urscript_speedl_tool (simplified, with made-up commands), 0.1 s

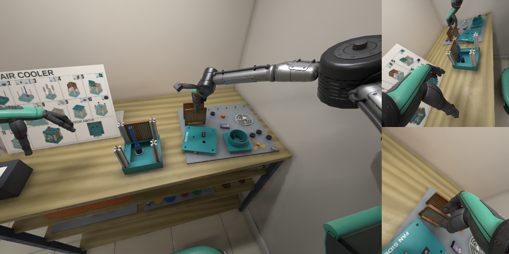R 30 433 562, 0 100 0, -17 0 99, 8, tips 15 31 124, 16 63 125, 6 44 74, -10 40 66, -22 39 59. L -424 358 302, 14 98 -10, -59 0 -80, 96, tips 15 12 123, 21 -106 124, 4 -106 125, -13 -107 122, -28 -104 102. Base. Head -14 41. Camera 550, 1 70 71, 100 -1 0

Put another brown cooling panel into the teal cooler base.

right: speedl(in_tool([-0.009, 0.008, 0.010, 0.00, 0.00, 0.00]), a=5)
right: rq_move(233)
right: set_thumb([0.000, 0.000, 0.000])
right: set_index([0.000, 0.000, 0.000])
right: set_middle([0.000, 0.000, 0.000])
right: set_ring([0.000, 0.000, 0.000])
right: set_little([0.000, 0.000, 0.000])
left: speedl(in_tool([0.000, 0.000, 0.000, 0.00, 0.00, 0.00]), a=5)
left: rq_move(0)
left: set_thumb([0.000, 0.000, 0.000])
left: set_index([0.000, 0.000, 0.000])
left: set_middle([0.000, 0.000, 0.000])
left: set_ring([0.000, 0.000, 0.000])
left: set_little([0.000, 0.000, 0.000])
set_base([0.000, 0.000, 0.00])
set_head([0.00, 0.00])
